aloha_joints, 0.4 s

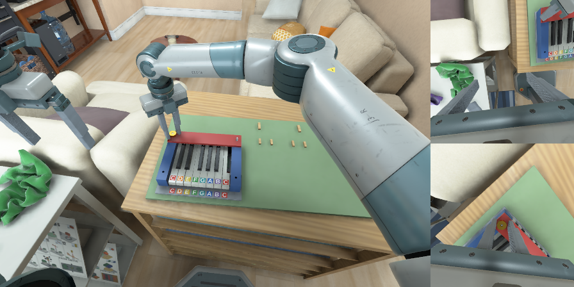R joints 93 -11 -100 69 -84 81 -139, 581 200 85, 0 0 -100, 62 -79 0, 30. L joints 116 78 -97 133 -73 100 -124, 395 400 236, 0 0 -100, 0 -100 0, 128. Torso joints 665. Base. Camera 132 10 585, 64 6 -77, 9 -100 0
[2.028, 1.363, -1.693, 2.316, -1.281, 1.745, -2.169, 1.00, 1.616, -0.198, -1.743, 1.199, -1.465, 1.418, -2.419, 0.24, 0.665, 0.000, 0.000, 0.000]

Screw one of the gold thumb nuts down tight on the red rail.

[2.028, 1.363, -1.693, 2.316, -1.281, 1.745, -2.169, 1.00, 1.609, -0.198, -1.731, 1.199, -1.477, 1.431, -2.804, 0.24, 0.665, 0.000, 0.000, 0.000]
